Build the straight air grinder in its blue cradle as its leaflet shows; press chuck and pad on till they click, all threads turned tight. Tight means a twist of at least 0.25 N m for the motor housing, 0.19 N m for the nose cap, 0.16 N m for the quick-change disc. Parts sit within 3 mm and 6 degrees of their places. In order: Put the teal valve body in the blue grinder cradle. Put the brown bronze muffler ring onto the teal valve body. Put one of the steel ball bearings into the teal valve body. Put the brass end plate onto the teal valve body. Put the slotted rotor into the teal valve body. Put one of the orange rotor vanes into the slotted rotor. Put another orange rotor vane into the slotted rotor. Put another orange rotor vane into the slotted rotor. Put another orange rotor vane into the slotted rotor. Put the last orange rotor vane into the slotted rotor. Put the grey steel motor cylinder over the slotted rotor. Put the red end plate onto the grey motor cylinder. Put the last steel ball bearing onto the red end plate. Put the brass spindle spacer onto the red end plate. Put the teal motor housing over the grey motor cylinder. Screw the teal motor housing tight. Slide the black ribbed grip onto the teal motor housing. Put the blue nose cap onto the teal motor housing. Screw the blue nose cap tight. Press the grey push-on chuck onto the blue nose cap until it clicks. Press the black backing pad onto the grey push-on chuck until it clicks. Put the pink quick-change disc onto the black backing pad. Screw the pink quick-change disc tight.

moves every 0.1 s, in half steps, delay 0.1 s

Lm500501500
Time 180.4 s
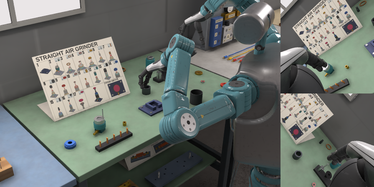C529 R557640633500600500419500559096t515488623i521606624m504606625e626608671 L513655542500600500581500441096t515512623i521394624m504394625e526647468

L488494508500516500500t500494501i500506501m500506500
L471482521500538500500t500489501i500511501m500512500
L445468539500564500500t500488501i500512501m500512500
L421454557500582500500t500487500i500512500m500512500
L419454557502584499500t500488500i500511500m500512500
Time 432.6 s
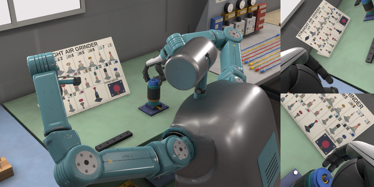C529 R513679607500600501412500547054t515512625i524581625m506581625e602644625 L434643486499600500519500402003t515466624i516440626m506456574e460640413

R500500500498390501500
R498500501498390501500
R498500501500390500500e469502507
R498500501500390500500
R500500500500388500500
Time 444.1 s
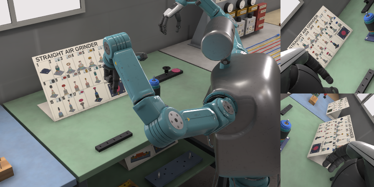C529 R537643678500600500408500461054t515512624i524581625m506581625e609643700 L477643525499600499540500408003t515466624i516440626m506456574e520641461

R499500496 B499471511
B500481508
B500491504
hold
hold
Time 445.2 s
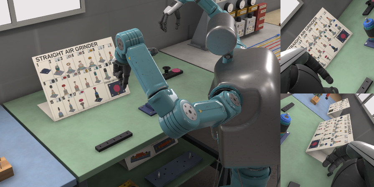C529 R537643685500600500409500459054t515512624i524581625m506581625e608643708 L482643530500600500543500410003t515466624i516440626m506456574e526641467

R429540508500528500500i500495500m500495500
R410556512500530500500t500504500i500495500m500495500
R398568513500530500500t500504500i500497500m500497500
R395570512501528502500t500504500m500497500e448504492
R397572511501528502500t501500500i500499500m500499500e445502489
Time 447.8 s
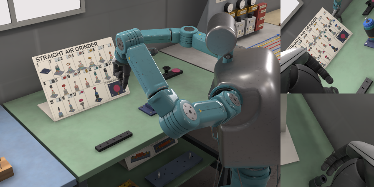C529 R465708694500600500407500536033t515523624i524571625m506571625e561659691 L482643530500600500543500410003t515466624i516440626m506456574e526641467

hold
hold
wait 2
Rt500505500i500496500m500495500
Rt500510500i500490500m500489500
Rt500511500i500489500m500489500
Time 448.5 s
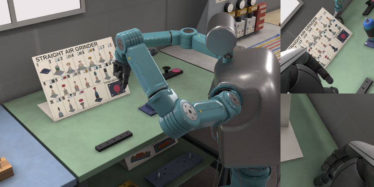C529 R465710694500600500407500535028t515525624i524569625m506568625e561659691 L482643530500600500543500410003t515466624i516440626m506456574e526641467

Rm500496500
Rt500505498i500499499m500499499
Rt501514495i499496498m499494497
Rt503523490i498491496m499489494
Ri498489496m499488494
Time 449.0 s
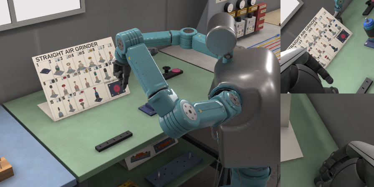C529 R465710694500600500407500535011t516535623i524562625m506561625e561659691 L482643530500600500543500410003t515466624i516440626m506456574e526641467

R503494497t502522491i498487495m500487494
R507484494t502521492
R523472481500496500500i498487496m500488495
R548464459500492500500e545472533
R569456436500490500500e557462538
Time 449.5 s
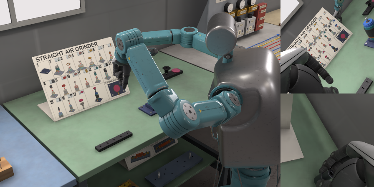C529 R469706691500600500406500534010t516536623i524561625m507560624e566656695 L482643530500600500543500410003t515466624i516440626m506456574e526641467

R576448419500490500500
R575446409499488498500
R572446406498488499500
R570446404498488499500
R567444403499486498500e512464497
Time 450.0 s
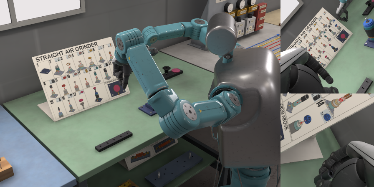C529 R488693670499600500403499524010t516536623i524561625m507560625e577648700 L482643530500600500543500410003t515466624i516440626m506456574e526641467

R564444400499486498500e506460492
R564444398499486498500e498458486
R561444397499486498500e489458478
R559444395499484498500e486454473
R556446394499484498500
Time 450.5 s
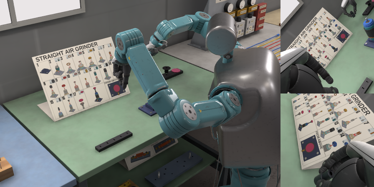C529 R504678644499600500401499512010t516536623i524560625m507560625e576637696 L482643530500600500543500410003t515466624i516440626m506456574e526640467

R552446393499484498500
R549446390499482498500
R545448389499480498500
R530458397499480498500e470454442
R511472416498480499500
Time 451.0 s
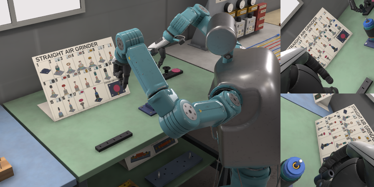C529 R518665616500600501400500496010t516536623i524560625m507560625e569625683 L482643530500600499543500410003t515466624i516440626m506456574e526641467

R489492447498482501500
R468512482498486501500
R466520504500492500500
R481512506t501521491
hold
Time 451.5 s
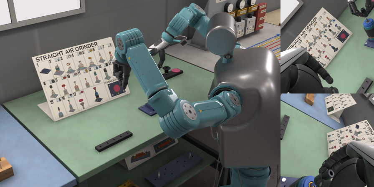C529 R513665607500600500401500484010t516536623i524560625m507560625e564626679 L482643531500600499543500410003t515466624i516440626m506456574e526641467

hold
hold
hold
R502500501498500501500
R505502503497500503500
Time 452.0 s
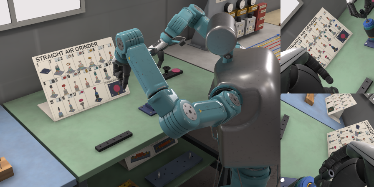C529 R513665607500600500401500484010t516536623i524560625m507560625e564626680 L482643530500600500543500410003t515466624i516440626m506456574e526641467

R506502505497500505500
R506502505497500503500
R503502503
R502504499
R500508500
